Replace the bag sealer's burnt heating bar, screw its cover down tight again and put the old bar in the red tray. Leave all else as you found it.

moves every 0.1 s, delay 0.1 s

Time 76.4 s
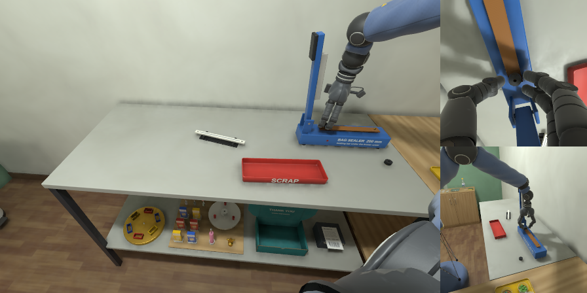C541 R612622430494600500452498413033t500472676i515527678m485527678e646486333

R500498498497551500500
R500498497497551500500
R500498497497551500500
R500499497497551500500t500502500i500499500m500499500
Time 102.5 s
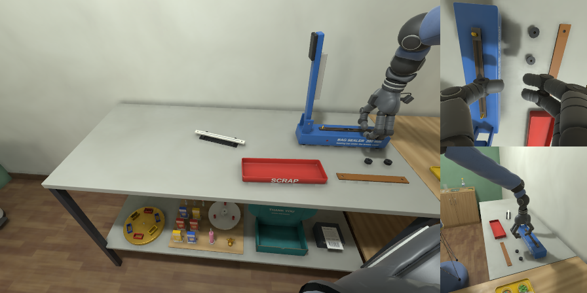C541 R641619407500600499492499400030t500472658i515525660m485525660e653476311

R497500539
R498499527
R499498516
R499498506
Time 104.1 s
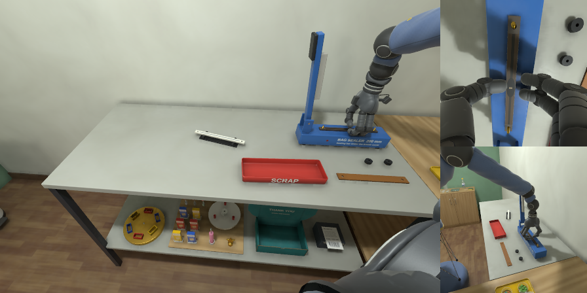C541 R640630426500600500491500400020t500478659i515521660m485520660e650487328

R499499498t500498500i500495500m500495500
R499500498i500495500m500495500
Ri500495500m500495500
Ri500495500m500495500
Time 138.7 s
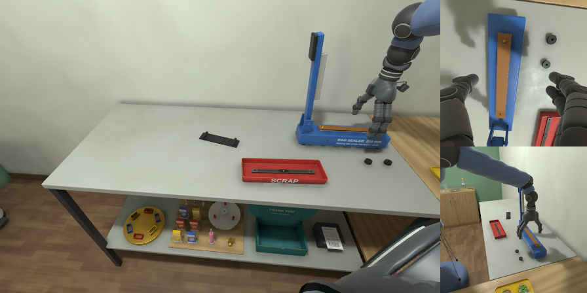C541 R645615420500600500496500400133t500421677i515577678m485577678e657486317

R506498491500489500500t500506499i500489500m500488500
R506498490500487500500t500507499i500489500m500488500
R507498489500485500500t500507500i500488500m500488500
R507498488500483500500t500508500i500488500m500488500
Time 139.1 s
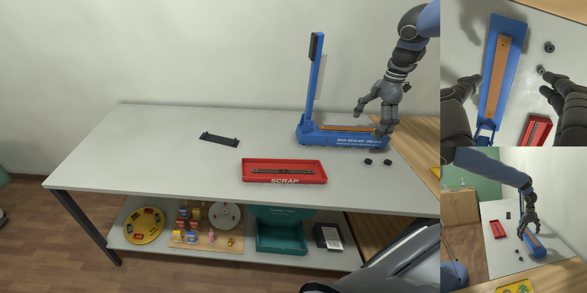C541 R647615416500600500513500401111t500429677i515564678m485562678e657484314

R508498488500482500500t500509500i500488500m500488500
R508498488501482500500t500509500i500488500m500488500
R508498487500483500500t500509500i500488500m500488500
R508499487500483500500t500510500i500488500m500488500
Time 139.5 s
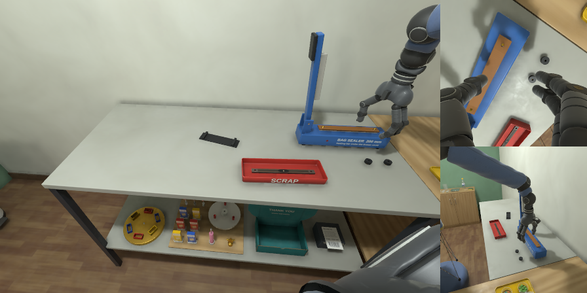C541 R651615412500600500538500408087t500439677i515549678m485548678e657480310

R509499488500482500500t500510500i500488500m500488500
R509498488500482500500t500511500i500488500m500489500
R508498487500483499500t500512500i500495500m500495500
R507499487500483499500t500512500i500494500m500496500
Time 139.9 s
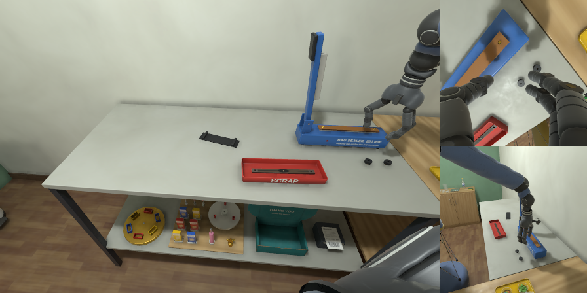C541 R655616407500600500561500421061t500451677i515535678m485534678e655476307

R508499487500483500500t500512500
R508498489500484500500t500501500i500498500
R507499489500485500500t500503499i500495499m500495499
R506499490500486500500t500502500i500499500m500499500
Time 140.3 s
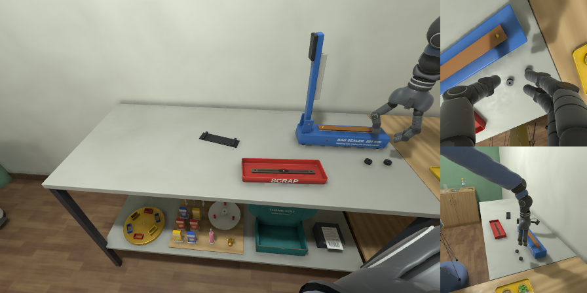C540 R658616402500600500579500439044t500464677i515530678m485530678e653472304

R506499490500486500500t500506499i500497499m500498499
R506501489500486500500t500502500i500501500m500501500
R506502489500486500500t500501500i500500499m500500501
R507503490501486500500t500504499i500498499m500497499
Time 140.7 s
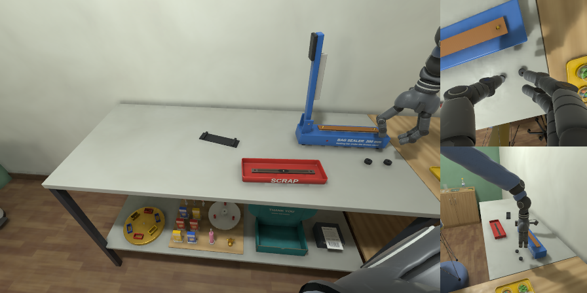C540 R661617398500600500591500457038t500467676i515528678m485528677e652469302

R507505490501486500500t500501500i500500501m500500501
R506508490500487500500t500504499i500498500m500497499
R505511491500488500500t500500501i500502501m500503501
R503513493500490500500m500502500
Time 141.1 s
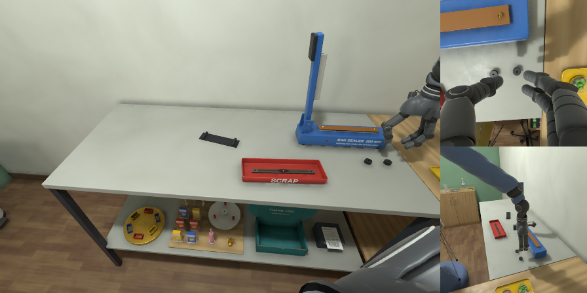C540 R664620394500600500597500477036t500469676i515527678m485527678e651467302

R502514494500493500500
R501513496500496499500
R500511497500498499500i500501500
R499509498500499500500
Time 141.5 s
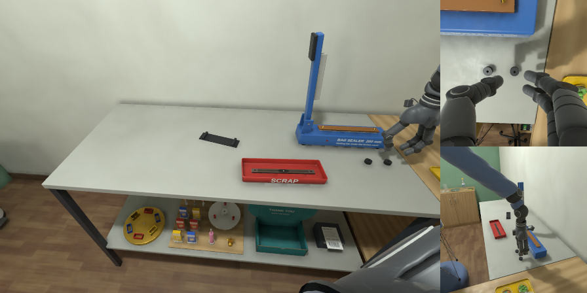C540 R665626392500600500599500488038t500469677i515529678m485529678e652469303

R500508498
R500506499
R499503499
R499500499
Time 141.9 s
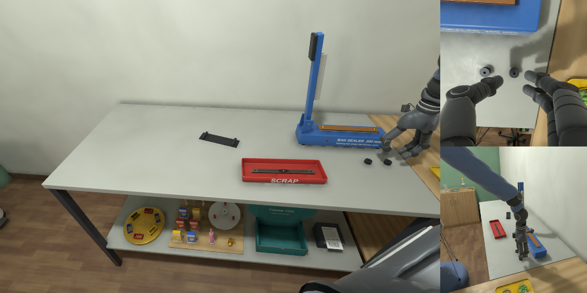C540 R665630392500600500599500489038t500469677i515529678m485529678e653472305

hold
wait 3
R499498500
hold
hold
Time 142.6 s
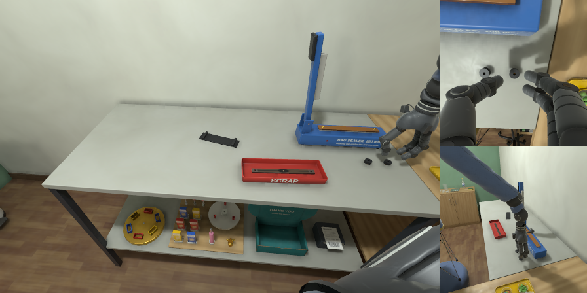C540 R665631392500600500599500489038t500469677i515529678m485529678e653472305

hold
R500507498t500501500i500499500
R500516497t500504499i500497499m500497499
R500518497t500504500i500497500m500497500
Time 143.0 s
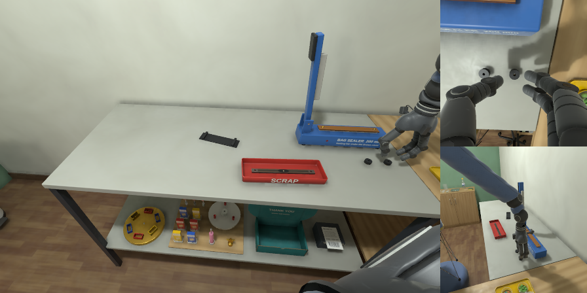C540 R665633392500600500599500489037t500469677i515529678m485529678e654473306

R500515498t500502500i500498500m500499500
R499512498t500505499i500496500m500497500
R499510498t500505500i500495500m500496500
R499505499
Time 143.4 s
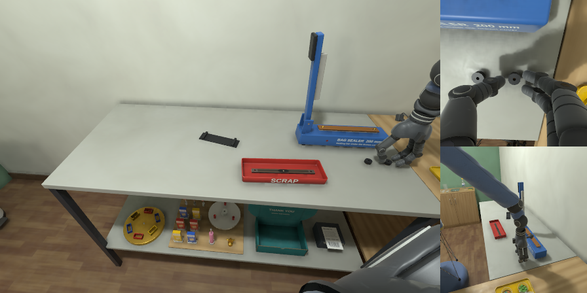C540 R665640392500600500599500489029t500474676i515525678m485526678e656477308

R500501499t500503500i500496500m500496500
Rt500504500i500496500m500496500
Rt500504500i500496500m500496500
Rt500504500i500496500m500496500
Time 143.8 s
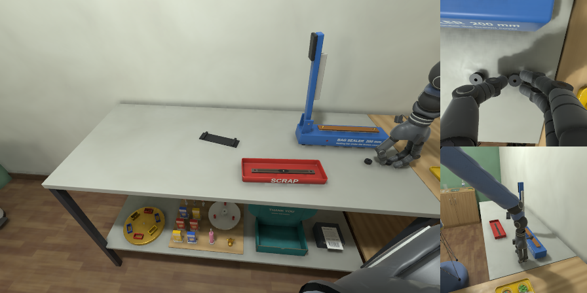C540 R665641392500600500599500489020t500479676i515520678m485521678e656478309

Rt500499500i500501500m500496500
Ri500501500m500496500
Rm500496501
Rm500496500
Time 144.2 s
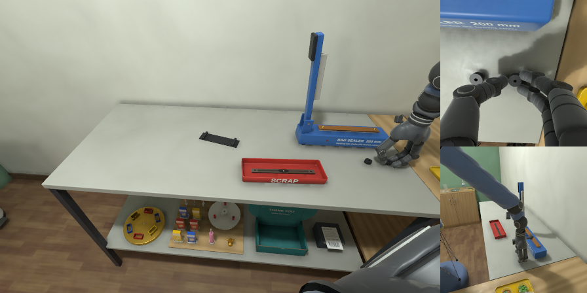C540 R665641392500600500599500489018t500478676i515521678m485517678e656478309

Rm500495500
Rm500494500
R499498499i500499500m500499500
Rt500504499i500496499m500498499
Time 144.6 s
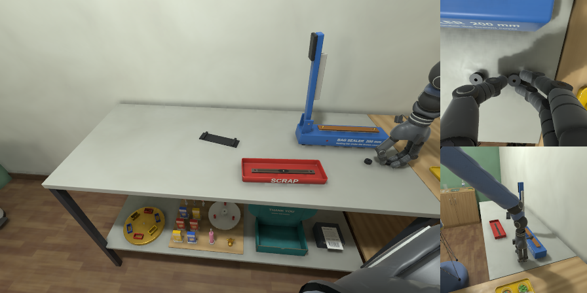C540 R665641392500600500599500489017t500477677i515521678m485513679e656478309

Rt500507498i500495498m500497498
hold
Rm500496498
Rt500506498i500496499m500495498
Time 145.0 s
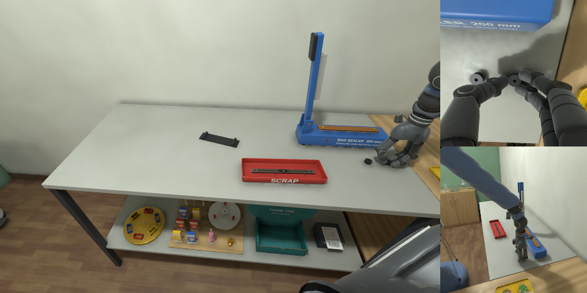C540 R665641392500600500599500489014t500479676i515519677m485513678e656478309

R500496499t500507498i500495499m500494498
R500488499
R499478499
R499464499
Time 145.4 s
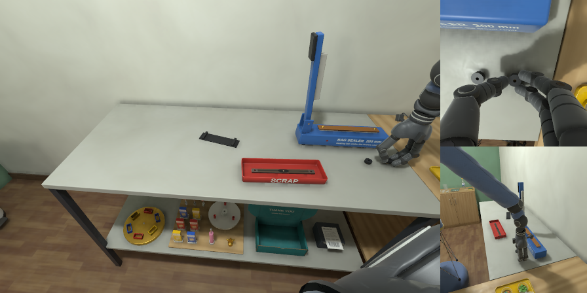C541 R665639392500600500599500489013t500480676i515519678m485513678e656477308

R499454499
R499453502
R499458507
R498468518t500508497i500494498m500493497
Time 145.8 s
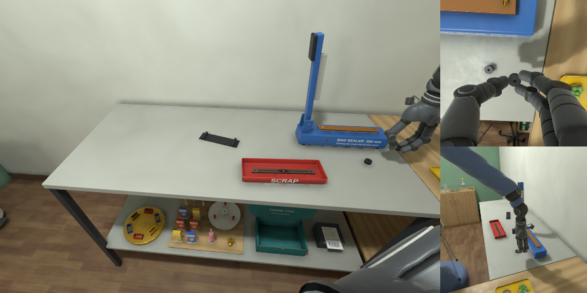C540 R665623392500600500599500489013t500480676i515519678m485513678e651467302

R496478529t500507497m500494497
R496488538t500506498i500495499m500494498
R496496541
R495504538i500495498m500494498
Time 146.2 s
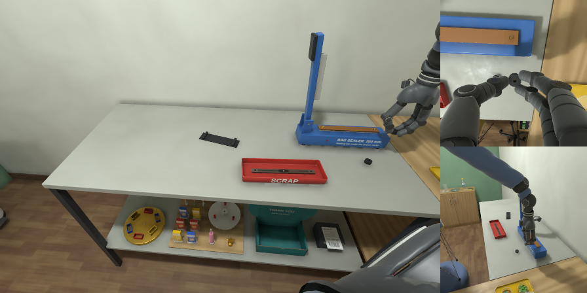C540 R664613406500600499599500489013t500480676i515519678m485513678e646465309

R495509532t500507498
R497510524t500508497i500494497m500493497
R498509516t500509497i500493498m500492497
R498505507t500508497i500494498m500493497
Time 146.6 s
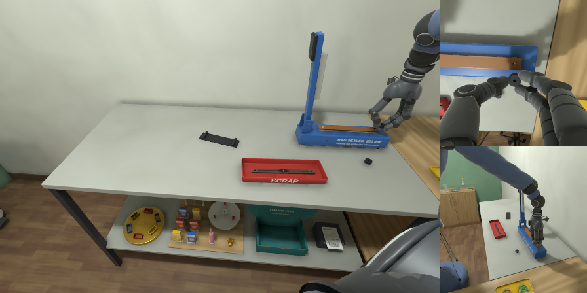C541 R663617419500600499599500489013t500480676i515518677m485513678e643471321

Rt500506498i500496499m500495498
R500497499
R500498499501500500500
hold
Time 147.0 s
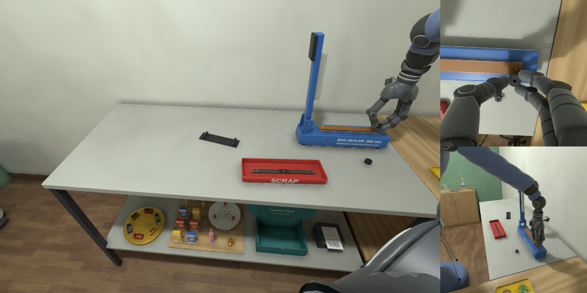C541 R662618421500600500599500489013t500480676i515518678m485513678e643473323

R500500504
R501500508
R501502508
R500503505
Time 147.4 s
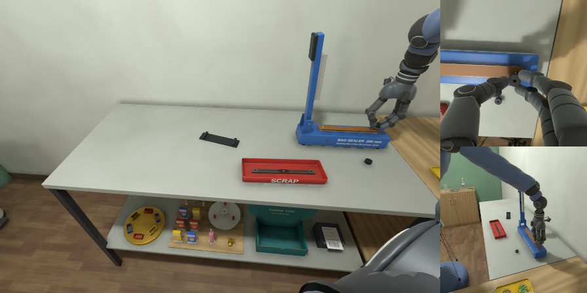C541 R663619424500600500599500489013t500480676i515518678m485513678e643474325

hold
hold
hold
hold
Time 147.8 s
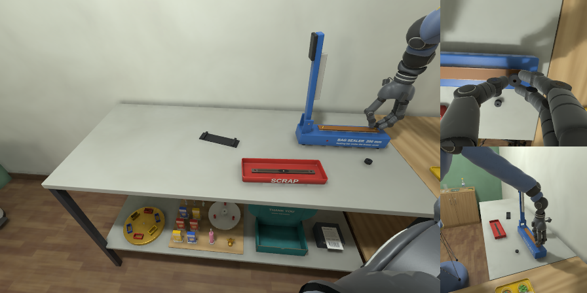C541 R663620424500600500599500489013t500480676i515518678m485513678e643475326

R500499499
R500500499
R500501499
R499501499
R499501498
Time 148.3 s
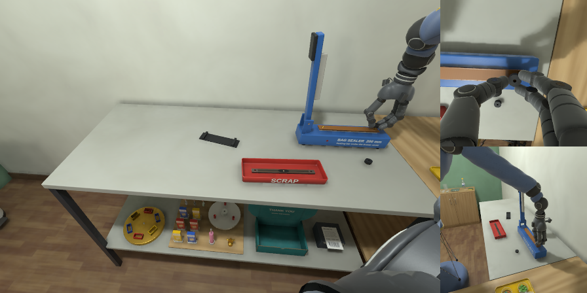C541 R663621425500600500599500489013t500480676i515518678m485513678e643476326

R499502498
Rt500507497i500494498m500494497
R499501499t500506498i500495499m500494498
R499501500t500507498
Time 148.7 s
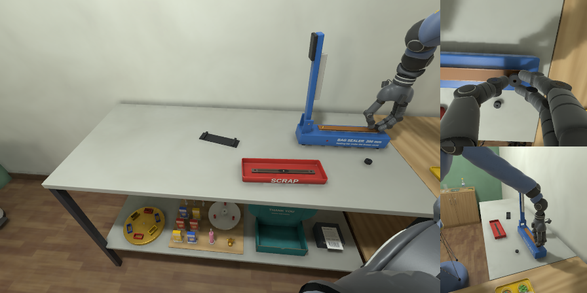C541 R663622424500600500599500489013t500480676i515518678m485513678e643476327

Rt500508497i500494498m500493497
R499498499t500509497i500493498m500492497
hold
hold
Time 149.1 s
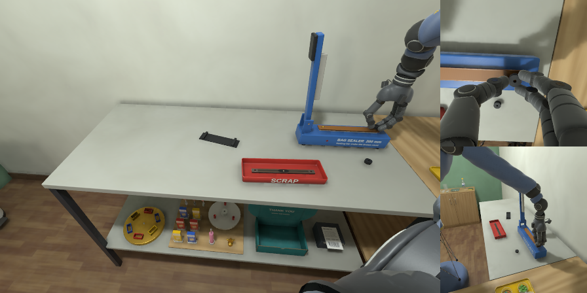C540 R663622425500600500599500489012t500480676i515518678m485513678e643476327

hold
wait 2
R499498500500522500500
R500498501500545500500
R500499501500555500500
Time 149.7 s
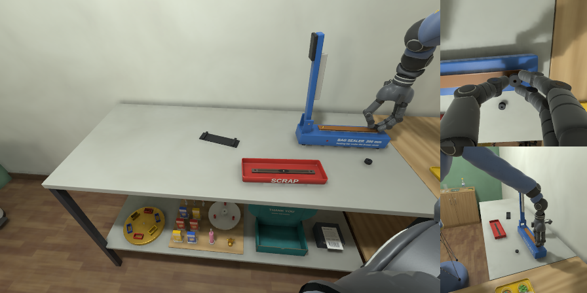C541 R663622425500600500595500468012t500481676i515518678m485513678e645478326

R501499502500556500500
R501499502500556500500
R501499501500556500500
R502499501500555500500
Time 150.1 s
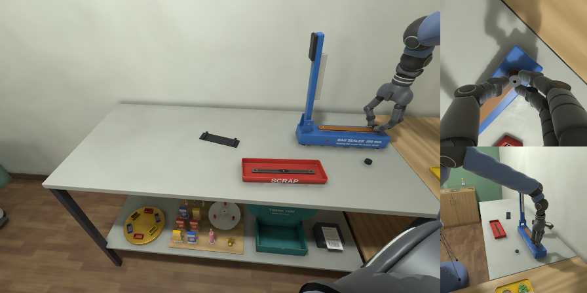C540 R663622426500600500541500409012t500481676i515518678m485513678e654487323

R502499501500555500500
R502499500500554500500
R502499500500553500500
R502499499500553499500
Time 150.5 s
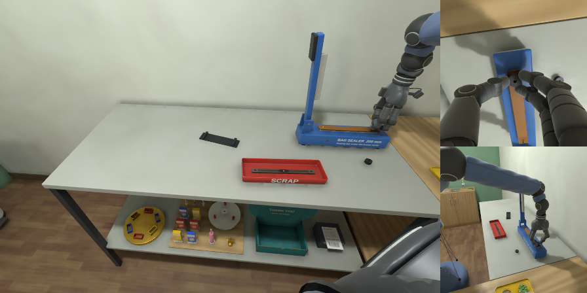C541 R664622426499600500463500407012t500481676i515518678m485514678e662498321

R502499498500554500500
R501499498500553500500
R501499497499552500500
R501499497499551500500
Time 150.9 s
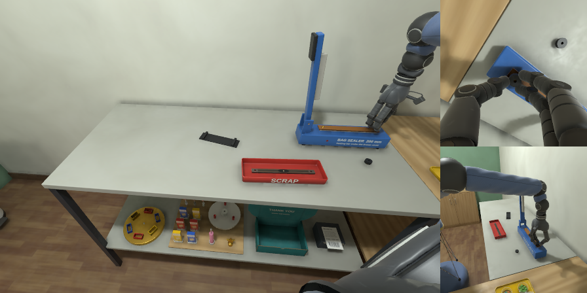C541 R664622426500600500408500460012t500481676i515518678m485514678e667508319

R500499497500551500500
R500499497500551500500
R499499497500551500500
R499499497500550500500e503516504
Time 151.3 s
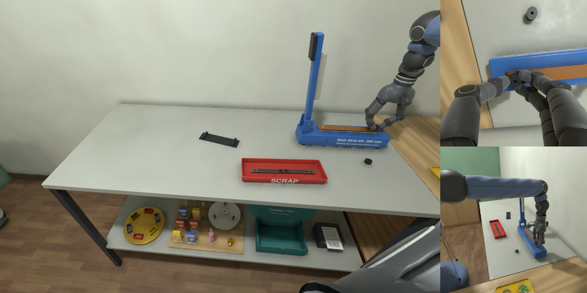C541 R664622426499600500403499525012t500481676i515518678m485513678e671517318

R499499497499547500500e499503503
R498499497500545500500
R498499498500544500500e501507502
R498499498500543501500e498499503
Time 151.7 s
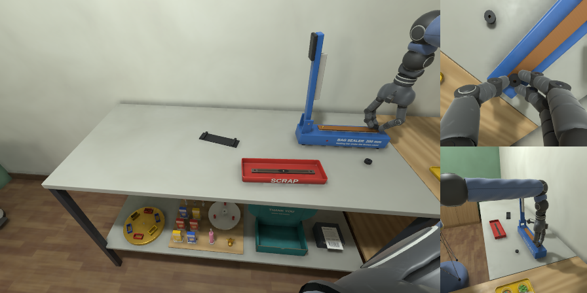C541 R664622425500600500449500586012t500480676i515518678m485513678e672519317

R498499498500542500500
R497499498500542500500
R497499499500543500500e500504502
R498499499500536500500e496493504
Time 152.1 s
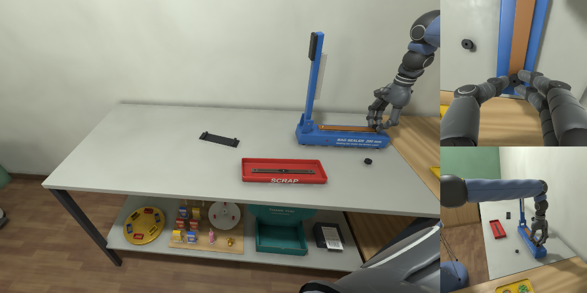C541 R664622425500600500510500599012t500480676i515517678m485513677e672520317

R497497499500520500500e496492503
Re496493503
R498496500e496492502
R498495500e496493503
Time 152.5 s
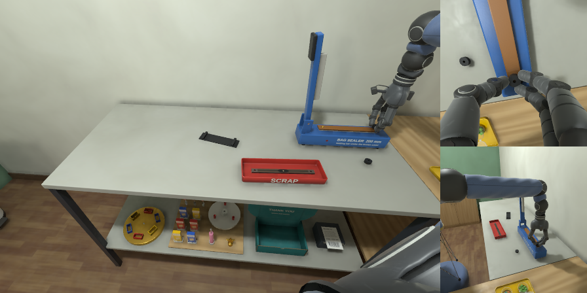C541 R663622425500600500536500593012t500480676i515517678m485513678e670516318

Re497496503
hold
hold
R499498498500500500500
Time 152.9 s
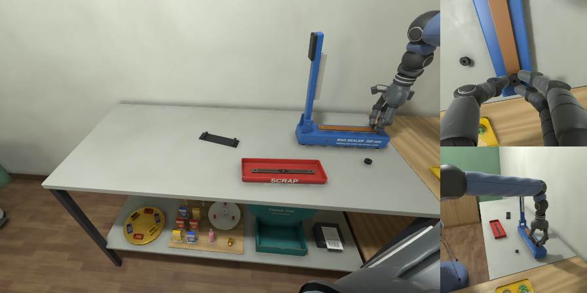C541 R663622425500600500536500593012t500480676i515517678m485513678e669513318

hold
hold
hold
R500498498500500500500
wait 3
R498497499501503500500t500508497i500495498m500494498e499501503
